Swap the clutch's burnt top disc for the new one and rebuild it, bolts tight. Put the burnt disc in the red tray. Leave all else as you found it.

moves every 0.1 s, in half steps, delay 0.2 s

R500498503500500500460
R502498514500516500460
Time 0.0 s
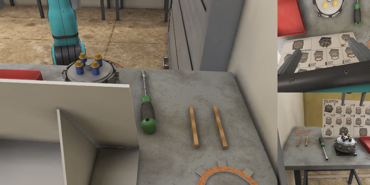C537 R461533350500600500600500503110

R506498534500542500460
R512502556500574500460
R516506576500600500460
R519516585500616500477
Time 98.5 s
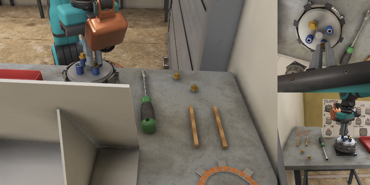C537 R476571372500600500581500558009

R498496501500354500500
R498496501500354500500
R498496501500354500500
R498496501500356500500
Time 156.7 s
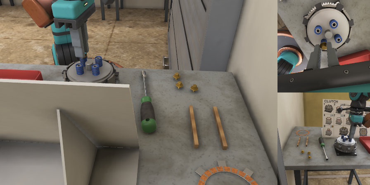C537 R468571382500600500480500402016

R498498501500386500500
R500498503500364500500
R500498503500356500500
R500498503500352500500
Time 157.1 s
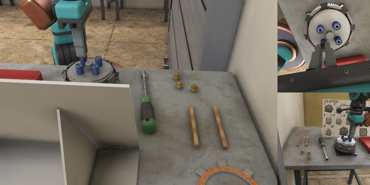C537 R468571381500600500505500400009

R500498503500350500500
R500498503500350500500
R500498503500350500500
R500498503500350500500
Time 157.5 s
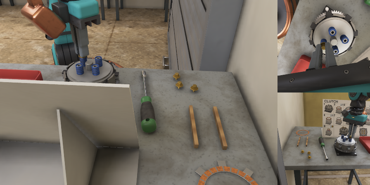C537 R468571381500600500575500433009

R500498503500350500500
R500498503500350500500
R500498503500350500500
R498498501502350499500
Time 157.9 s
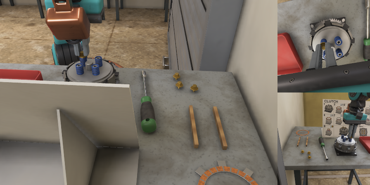C537 R468571381500600500600500509009

R498498501502350499500
R498498501500350500500
R498498501500348500500
R498498501500348500500
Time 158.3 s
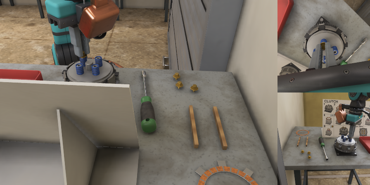C537 R468570381500600500569500572009

R498498501500350500500
R498498501500350500500
R498498501500350500500
R498498501500350500500
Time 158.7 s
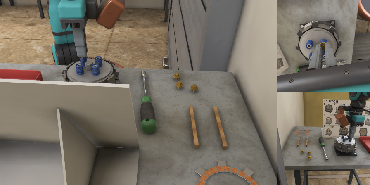C537 R468570381500600500484500599009

R498498501500350500500
R498498501500350500500
R498498501498354501500
R498498501498382501500
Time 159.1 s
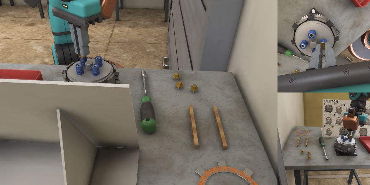C537 R468570382500600500423500564009

R498498501498418501500
R498498501500454500500
hold
hold
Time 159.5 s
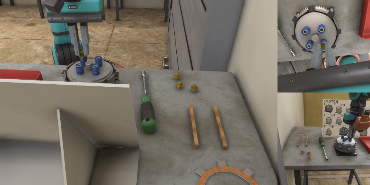C537 R468570382500600500400500491009

hold
hold
hold
R498498501500524500510
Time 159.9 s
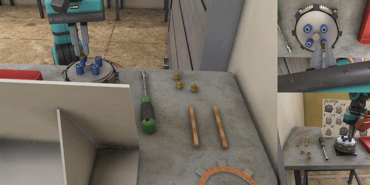C537 R468570382500600500402500482009

R498498501500550500508
R498498501500588500500
R498498501500616500500
R500498503500636500500
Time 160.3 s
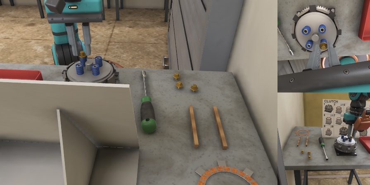C537 R468570381500600500400500497017

R500498503500644500500
R500498503500648500500
R498496501500650500500
R498496501500650500500
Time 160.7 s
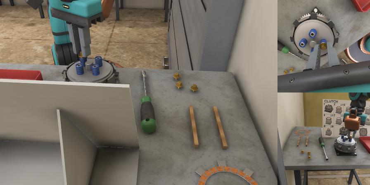C537 R468570382500600500423500564017

R498498501500650500500
R498498501500650500500
R500498503499650498500
R500498503497650500500
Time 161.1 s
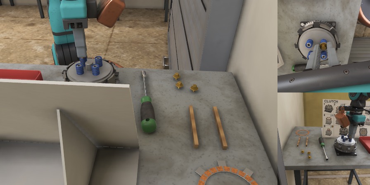C537 R468570381500600501494499600017

R500498503498652501500
R498498501500652500500
R500498500500650500500
R498498501500650500500
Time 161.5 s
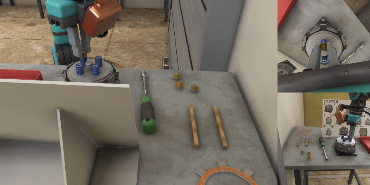C537 R468570382500600500569500572017

R500498503500650500500
R500498503500650500500
R500498503500650500500
R498496501498650501500
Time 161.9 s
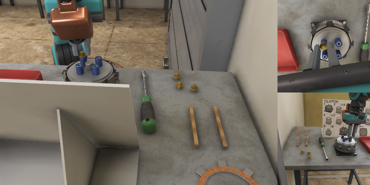C537 R468570381500600500600500499017

R498496501498650501500
R498498501500650500500
R498498501500650500500
R498498501500650500500
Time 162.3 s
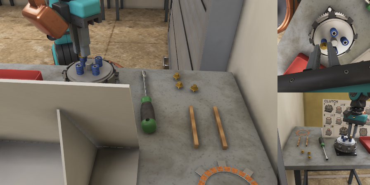C537 R468570381500600500568500426017

R500498503500646500500
R501498502500618500500
R501498502500578500483
R500498500500522500500
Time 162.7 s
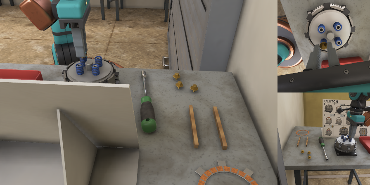C537 R468570382500600500494500400017

R498498501500472500500
R498498501500422500500
R498498501500386500500
R498498501500364500500
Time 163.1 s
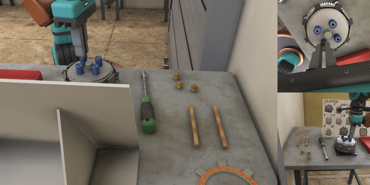C537 R468570381500600500482500402009

R498498501500356500500
R498498501500352500500
R498498501500350500500
R498498501500350500500
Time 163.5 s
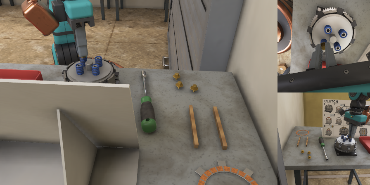C537 R468570381500600500542500409009

R498498501499350498500
R498498501499350498500
R498498501499350498500
R498498501500350500500
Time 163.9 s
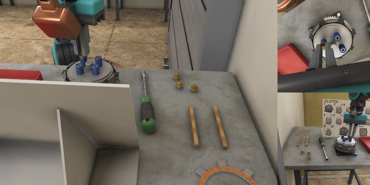C537 R468570381500600500598500478009

R498498501500350500500
R498496501500350500500
R498496501500348500500
R498496501500348500500
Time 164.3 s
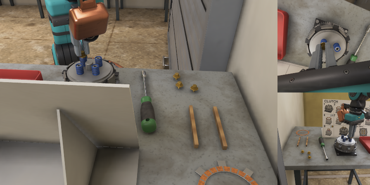C537 R468570381500600500583500556009

R498494501500350500500
R498494501500350500500
R498494501500350500500
R498494501500350500500
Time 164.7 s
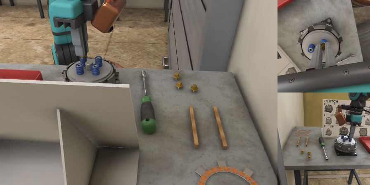C537 R468570381500600500515500599009

R498492501500350500500
R498492501500350500500
R498492501500350500500
R498492501500350500500
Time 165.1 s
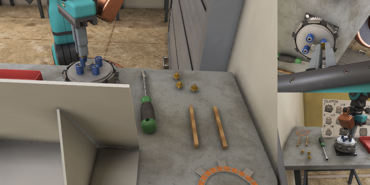C537 R468570381500600500438500578009

R498492501500354500500
R498492501500382500500
R498492501500418500500
R498492501498454501500
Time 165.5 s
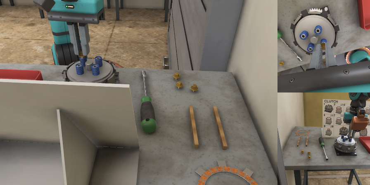C537 R468570381500600500402500519009

hold
hold
hold
hold
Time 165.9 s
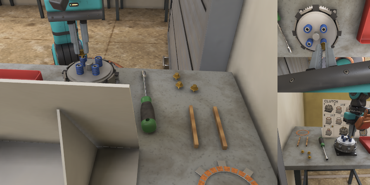C537 R468569381500600500402500483009

hold
R511482501
R528468499
R564464494
R598472491
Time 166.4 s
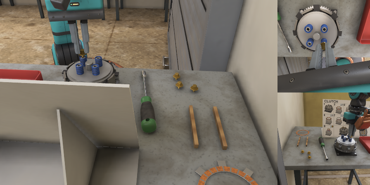C537 R468568381500600500402500482009

R626482485
R640490483
R646496484
R647498485
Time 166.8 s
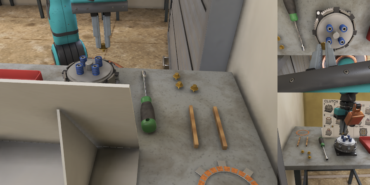C537 R483564379499600500402499482009

R648498484
R646506484
R636530485
R618560486
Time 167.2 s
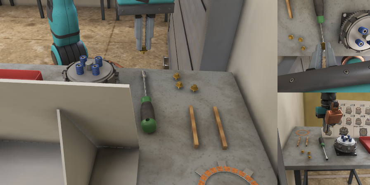C537 R507564377499600500402499482009

R590592490
R561614494
R534618497
R516608500
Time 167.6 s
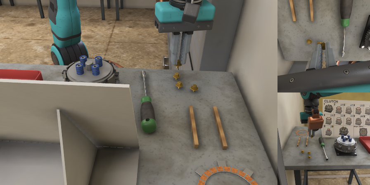C537 R525574374499600500402499482009

R506580500
R500554503
R498530501
hold
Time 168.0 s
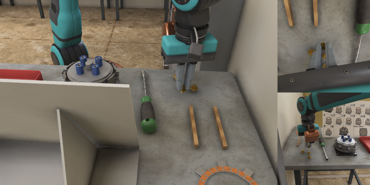C537 R528590374500600500402500482009

R498504501
hold
hold
R498498501500500500516
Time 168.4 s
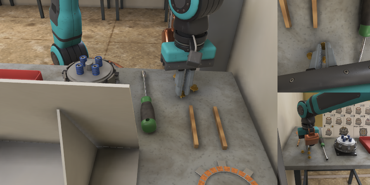C537 R528593374500600500402500482009

hold
hold
hold
R497492503
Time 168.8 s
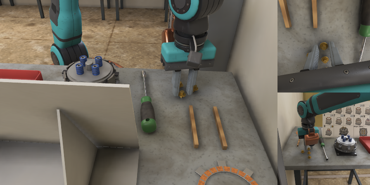C537 R528594374500600500402500482025

R497472503500506500500
R497446503502512499500
R490412501502522499500
R479388500500530500500
R453380501500536500500
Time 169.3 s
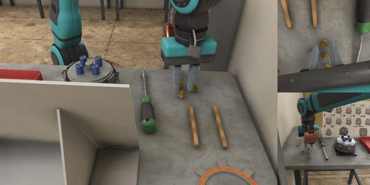C537 R528589374500600500401500486025

R425388499500538500500
R394420500500540500500
R371452499500540500500
R358478499500540500500
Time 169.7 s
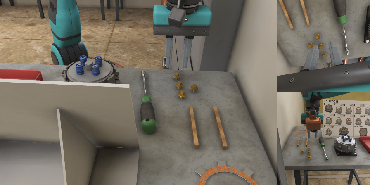C537 R520572374500600500400500505025

R351488498500540500500
R350494499498540501500
R349498497498538501500
R350502499498538501500
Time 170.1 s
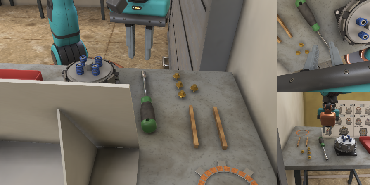C537 R499568373501600500404501526025

R357508498501538502500
R382518500501532502500
R412530500500526503500
R448538501
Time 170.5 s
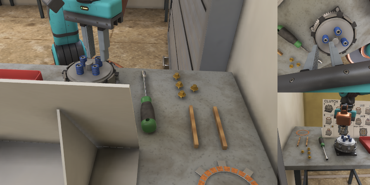C537 R476568372501600500411501546025

R473540500498508501500
R490528501
hold
hold
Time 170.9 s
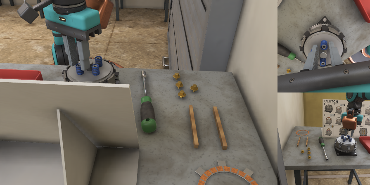C537 R467574372500600500415500553025

hold
hold
R498498501500500500475
hold
hold
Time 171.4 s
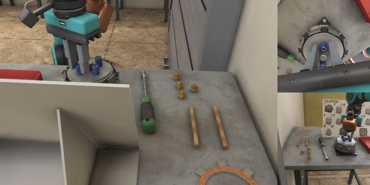C537 R467576372500600500416500554025

hold
R498490501
R498478501
R500462503
R500450503
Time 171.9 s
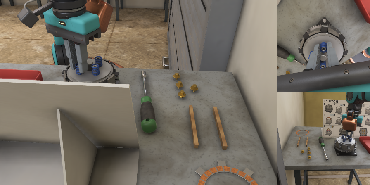C537 R467575372500600500416500554016

R508448501
R526452496
R556462491
R592474486
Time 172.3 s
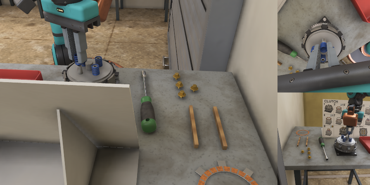C537 R468568372500600500416500554016

R620484482
R637492480
R644498480
R646500478
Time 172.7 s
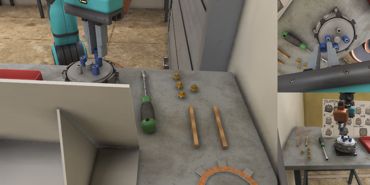C537 R482564370500600500416500554016

R639518479
R627548481
R602582485
R573610489
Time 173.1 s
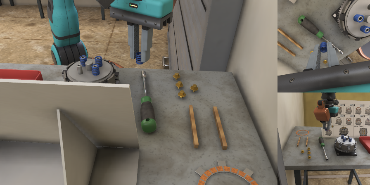C537 R504566366499600500416499554016

R543622494
R523616499
R508596501
R501568502
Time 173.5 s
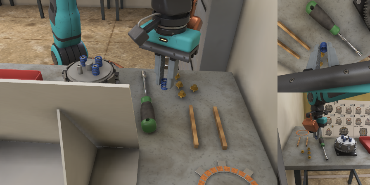C537 R516580364500600500416499554016

R498542501
hold
hold
R498500501
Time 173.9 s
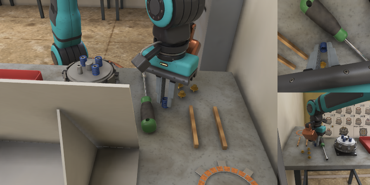C537 R517594364500600500416500554016

hold
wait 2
R498496501500500500510
R498496501500500500508
hold
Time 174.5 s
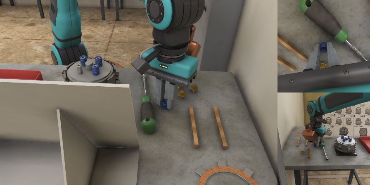C537 R517594364500600500416500554016

hold
R498486501
R497466503
R495434504
